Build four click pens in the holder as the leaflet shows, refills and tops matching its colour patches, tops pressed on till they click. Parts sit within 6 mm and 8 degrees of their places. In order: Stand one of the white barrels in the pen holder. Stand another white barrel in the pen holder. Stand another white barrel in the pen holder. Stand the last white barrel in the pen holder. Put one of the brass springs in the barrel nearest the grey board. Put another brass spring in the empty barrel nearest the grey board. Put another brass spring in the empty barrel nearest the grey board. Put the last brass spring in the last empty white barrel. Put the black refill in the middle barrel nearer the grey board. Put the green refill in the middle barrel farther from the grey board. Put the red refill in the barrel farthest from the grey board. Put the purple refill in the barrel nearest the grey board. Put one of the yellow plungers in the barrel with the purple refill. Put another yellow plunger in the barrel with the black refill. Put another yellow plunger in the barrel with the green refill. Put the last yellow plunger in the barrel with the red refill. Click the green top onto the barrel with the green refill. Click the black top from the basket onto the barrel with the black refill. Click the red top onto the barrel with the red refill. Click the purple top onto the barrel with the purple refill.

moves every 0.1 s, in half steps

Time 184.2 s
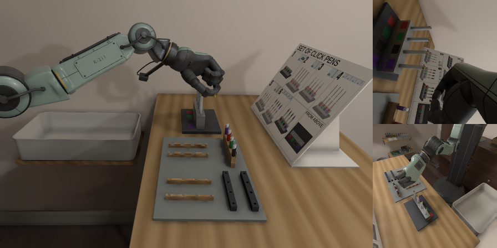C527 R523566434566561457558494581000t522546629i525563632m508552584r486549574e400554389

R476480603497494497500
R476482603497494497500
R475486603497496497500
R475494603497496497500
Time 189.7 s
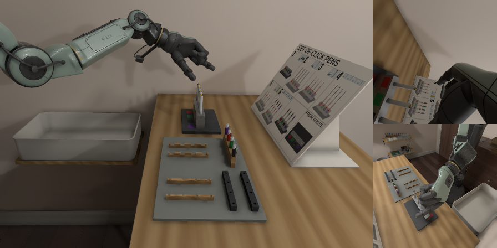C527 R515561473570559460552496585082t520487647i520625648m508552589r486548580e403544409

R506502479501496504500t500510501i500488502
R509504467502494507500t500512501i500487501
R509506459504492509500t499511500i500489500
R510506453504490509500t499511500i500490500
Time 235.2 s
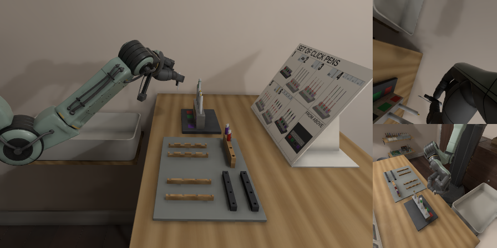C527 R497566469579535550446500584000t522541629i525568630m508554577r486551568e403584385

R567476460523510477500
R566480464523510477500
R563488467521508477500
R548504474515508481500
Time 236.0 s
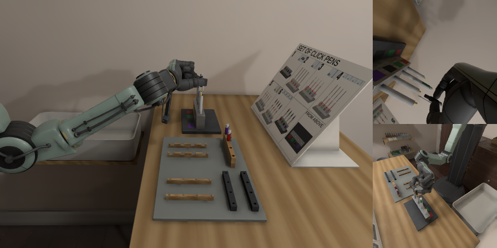C527 R515563459587508548452494588001t522541629i525568630m508554577r486551568e404585379

R498502501500502500500
hold
R500500500
hold
hold
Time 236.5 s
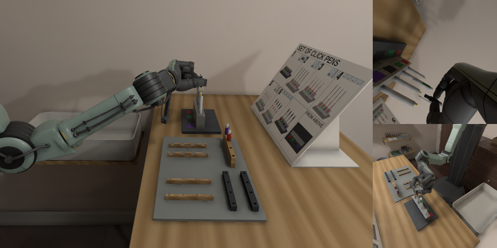C527 R515563459588508547453494588001t522541629i525568630m508554577r486551568e404585379

R497506503486498492500
R495512505473498485500
R492512506475500477500
R493510504482500474500
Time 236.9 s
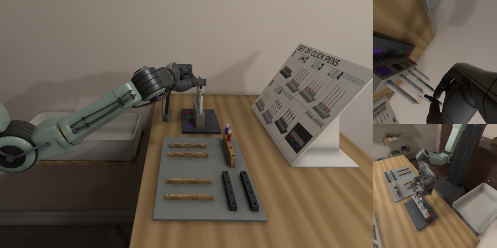C527 R514565460588505547453512587001t522541629i525568630m508554577r486551568e403585380

R495508503490500485500
R500506500
R501506498
R501504498
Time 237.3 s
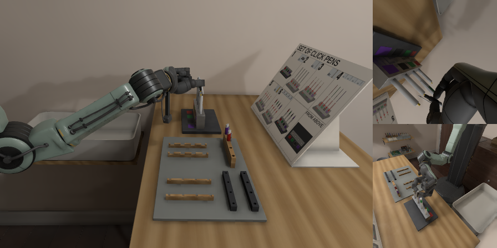C527 R513567460588501547454519587001t522541629i525568630m508554577r486551568e402586380

R500502500
R500502500
R500502500
R498502499
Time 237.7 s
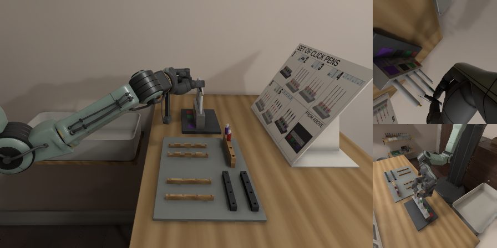C527 R513567460588502547454519587001t522541629i525568630m508554577r486551568e402586379

R498502501
R498502501502500501500
R500500500506500510500
R505500497509500519500
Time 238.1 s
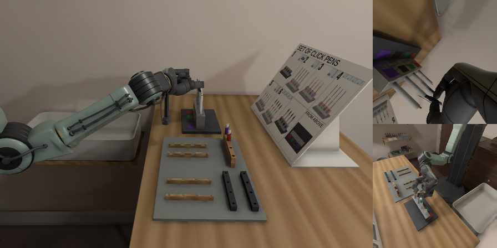C527 R513568460588503547453516587001t522541629i525568630m508554577r486551568e402586379

R507500496511500522500
R507500496511500522500
R507502498509500519500
R505504497507500514500
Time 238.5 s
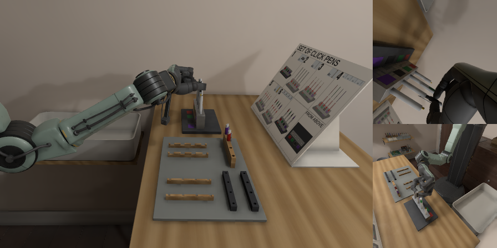C527 R515568460587513547452501588001t522541629i525568630m508554577r486551568e404585379

R502502499504500507500
hold
hold
R500500500t501505497i501496499m500500499
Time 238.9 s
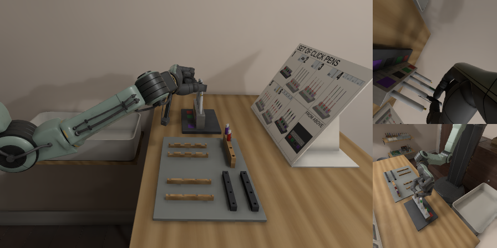C527 R515569460587515548452498588001t522541629i525568630m508554577r486551568e405585379

Rt500504498i500497500
Rt500501499i500499499
Rt500499500i500500499m500500501
Ri500501499
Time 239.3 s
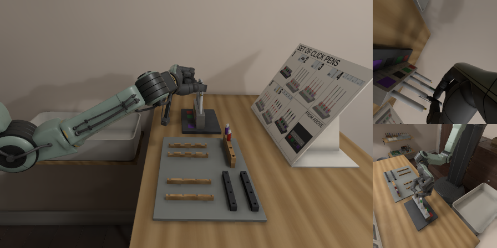C527 R515569460587515548452498588001t522541629i525568630m508554576r486551568e405585379

Rt500499500
Rt500498500i500502500m500500501r500500501
Rt500495500i499506500m500499506r500498505
Ri499507500m500500507r500497508
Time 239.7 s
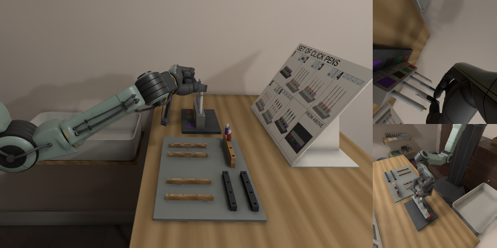C527 R515569460587515548452498588005t522539629i524571630m508554579r486550570e405585379

Rt500498500m500500507r500498508
Rm500499506r500499506
R497498497m500499505
R482494489r500500502
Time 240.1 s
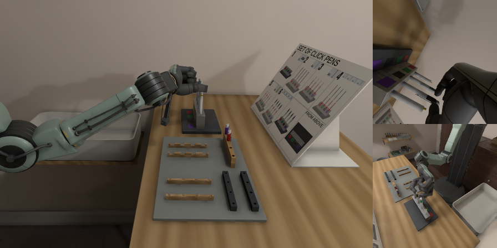C527 R515568459587515548452498588009t522537629i524576630m508553588r486548578e404585379

R468488481
R459466477t501500500
R459446477
R468444481
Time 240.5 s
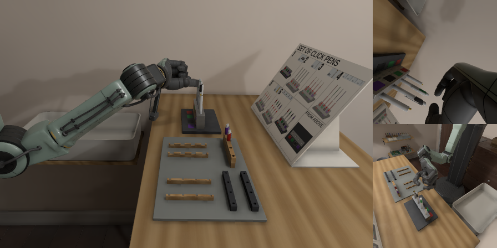C527 R506562455587515548452498588009t522537629i524576630m508553589r486548579e400587377

R476450487
R487468494
hold
hold
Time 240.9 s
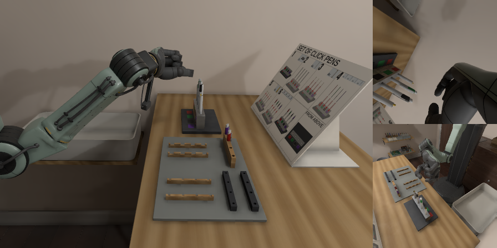C527 R503555453587515548452498588009t522537628i523576630m508553589r486548579e400587377

hold
Rt500499502i500502503
Rt500492509i497511512
Rt500477519i496529519
Rt499462518i497540514
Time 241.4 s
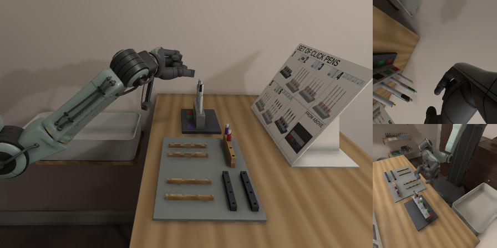C527 R503555453587515548452498588026t523527640i520591645m508553589r486548579e400587377

Rt500461508i499533504
Rt498475499
Rt498489498i501505499
hold
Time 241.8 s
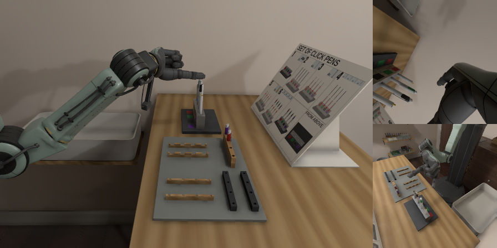C527 R503555453587515548452498588082t520487648i520623649m508553589r486548579e400587377

Ri500501500
hold
R502498501501504504500t499503501i499496501
R503498503503512513500t500506501i500492501
R503496505504516518500t500509501i500489501
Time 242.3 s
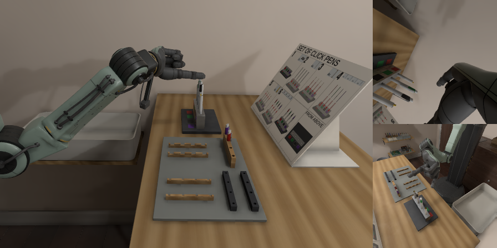C527 R504555453588519544456495590077t520490648i519619650m508553589r486548579e400587377

R502496507504516518500t500510500i500490500
R505498505504518518500t500510500i500490500
R505498505504518518500t500510500i500490500
R505496505506518518500t500511500i500490500
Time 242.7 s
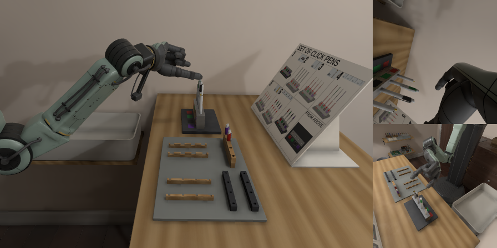C527 R505554454589530533469487594057t520503649i520605650m508553589r486548579e400587380

R505496505505518520500t500511500i500490500
R505498505503516519500t500511500i500489500
R505496505504516518500t500510500i500489500
R505496505504518518500t499510500i500489500
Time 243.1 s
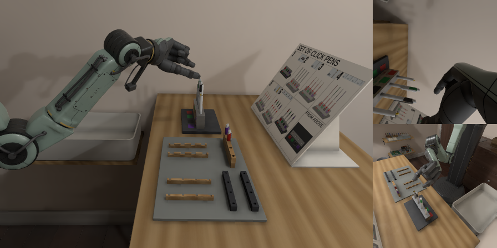C527 R506554455588542523484480597036t520517649i520591650m508553589r486548579e402585383

R505498505504518518500t500510500i501489500
R505498505504518518500t500510500i501489500
R507496506506516518500t500510500
R507496506505516520500t500510500i500495500
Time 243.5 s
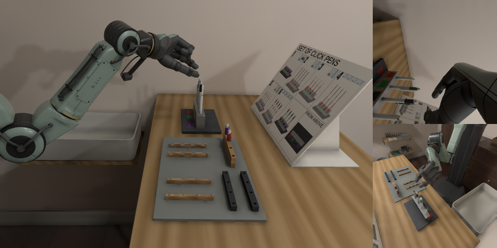C527 R507554455584553513500476597017t519529649i521578650m508553589r486548579e404583387

R505498505503518519500t500500499
R505496503504518518500t500504499i501492499m500500498r500500498
R507498504504516518500t500502500i500498500m500500501r500500501
R507496506504516518500
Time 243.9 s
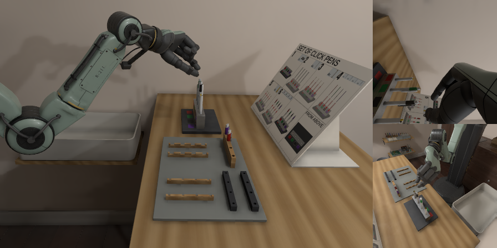C527 R508554456576565505516474595009t520535648i521572650m508553588r486548579e408580391

R507498506503518519500t500503500
R507498504503518519500i500497499m500500499r500500499
R507498504504518518500t500501500i500501500m499500500r501500500
R507498504506518518500t500501500i500499500
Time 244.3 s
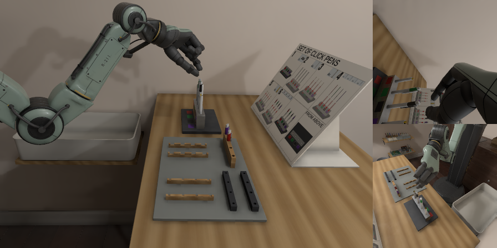C527 R509554457566575497533475591007t520537648i521573650m508553589r486548579e412575396

R507498504506516518500t500504499i500496499m500500498r500500498
R507498504504516518500t500501500i500501500m501500500r499500500
R507498504504516518500
R507498504503518519500m500500501r500500501
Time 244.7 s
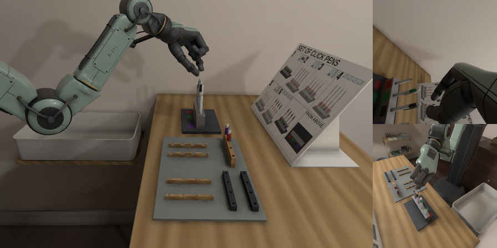C527 R511555457554584492548477585005t520538648i521573650m508553589r486548579e416570400

R507498504503518519500
R509500505504516518500
R509500505504516518500
R507500504504518518500
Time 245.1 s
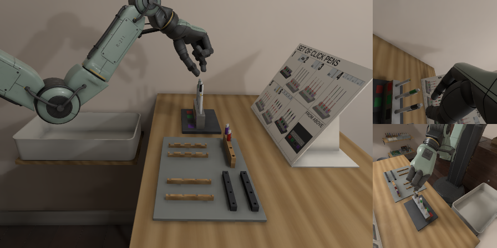C527 R512555458540591488561483577006t520538648i521574650m508553589r486548580e421564404

R507502504504516518500
R507504504504514516500
R506506502503510511500
R504506501502506507500
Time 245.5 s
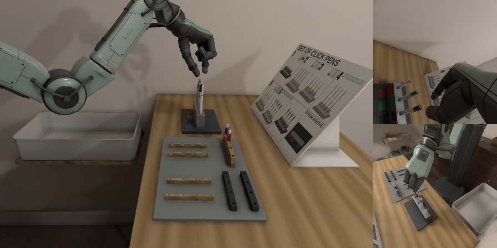C527 R513556459528595487571489570006t520538648i521574650m508553589r486548580e424560406

hold
hold
hold
R501520498500494500500
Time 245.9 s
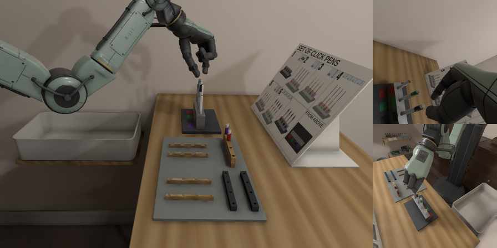C527 R513557459527595487571489569006t520538648i521574650m508553589r486548580e424559406

R501540498501488498500
R501544498501488498500
R501538498500492500500
R501532498
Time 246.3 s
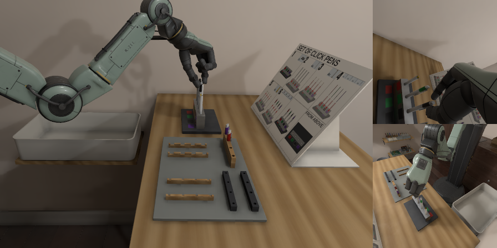C527 R513566459528595489566489574006t520538648i521574650m508553589r486548580e422564403

R500526500
R500514500
hold
hold
hold
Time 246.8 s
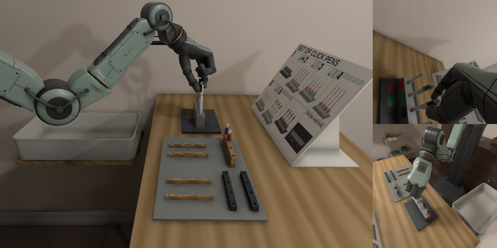C527 R513568459528595489566489574006t520538648i521574650m508553589r486548580e421565402

Rt500502500i500499500
Rt500505500i500496500
hold
Rt500504500i501496500
Rt500504500i501496500
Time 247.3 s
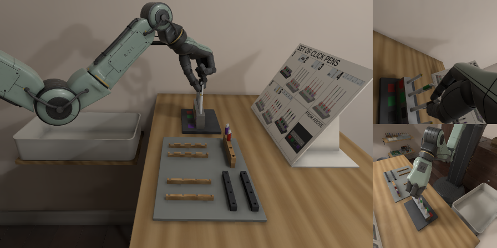C527 R513568459528595489566489574000t520543649i522570650m508553589r486548580e421565402

Rt500502500i500499500
Rt500503499i500497499
Rt501506498i501493498m500500496r500500497
Ri501493498r500500496
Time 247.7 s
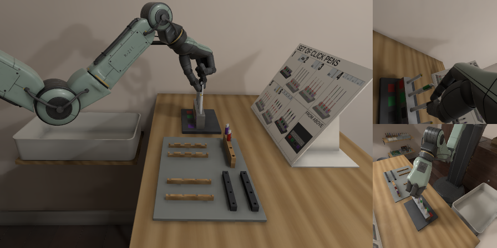C527 R513568459528595489566489574000t520544649i522569650m508553587r486548578e421565402

Rt501507498i501492498m500500496
R500500500500502500500t501508498i501493498m500500496r500500497
R500498500500514500500m500500496r500500497
R501498502500528500500m500500496r500500497
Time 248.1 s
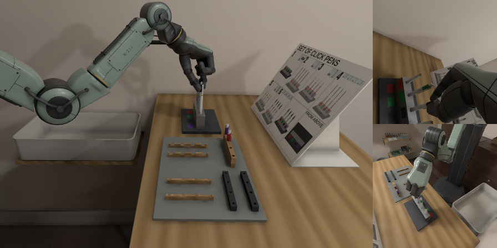C527 R513568458527595487571489569000t520544649i522569650m508553582r486548574e420565403

R501500504500536500500m500500496r500501497
R499500504500536500500r500501497
R499500502501536498500m500500497r500501497
R501500502499536498500m500501497r500501497
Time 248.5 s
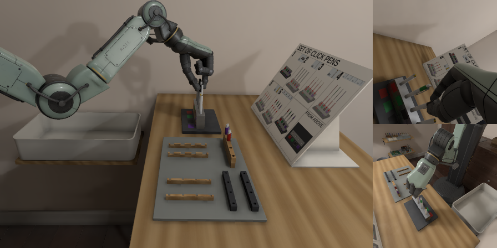C527 R513569459523595481588488547000t519544649i522569650m508553578r486550570e418564408

R501498502498536499500
R501500502500536500500
R501500502500536500500m500500499r500502499
R502498501498536499500
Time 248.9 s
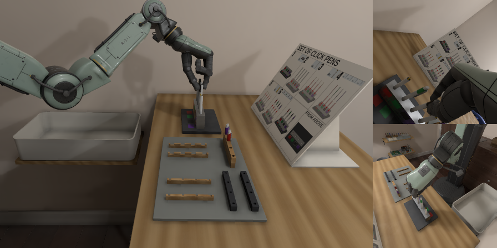C527 R513568459516596475597489521000t519544649i522569650m508554576r486551568e418560414

R501500502498534499500
R501500502500532500500
R500498500500520500500
hold
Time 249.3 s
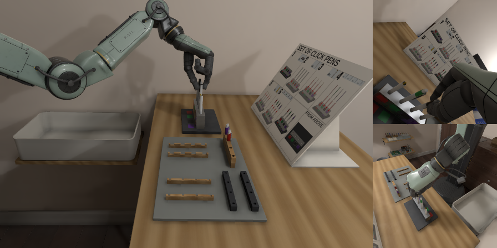C527 R513568459511595473599489502000t519544649i522569650m508554576r486552567e419555418

R500500500
hold
R499500502500502500500t502509497i501492497
R501500502500514500500t502511497i501490497
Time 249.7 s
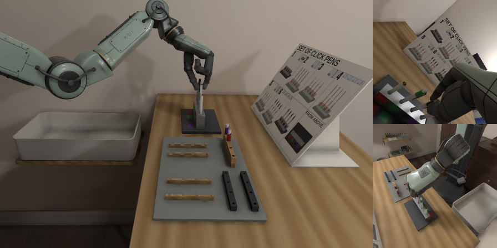C527 R513569459511595472599489500000t519544649i522568650m508554576r486552567e419554419

R502500501501524498500t502511496
R502500501500524500500
R500500500500520500500i502490496
R500504500498512499500
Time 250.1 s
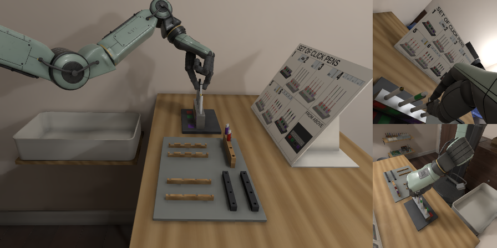C527 R513569459507595471598488484000t519544648i522568650m508554576r486552567e421549422

R500508500
R499510502500500500500
R500514500
hold
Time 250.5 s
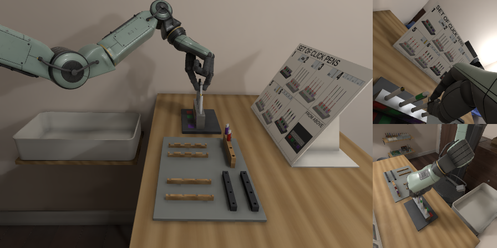C527 R513569459507595471598488483000t519545648i522569650m508554576r486552567e421549422

hold
R500504500
R500498500t504509498
R500496500
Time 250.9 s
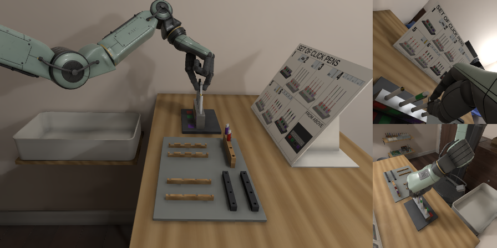C527 R513569459507595471598488483000t519545648i522569650m508554576r486552567e421549422

R500494500
hold
hold
hold
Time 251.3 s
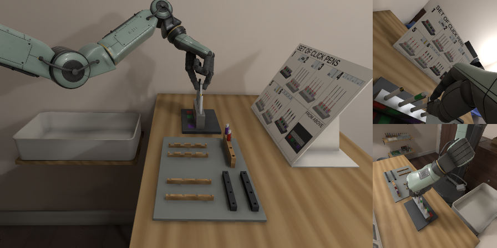C527 R513569459506595471598488483000t520545648i522569650m508554576r486552567e421549423

R500502500500504500500
R500504500500508500500
hold
hold
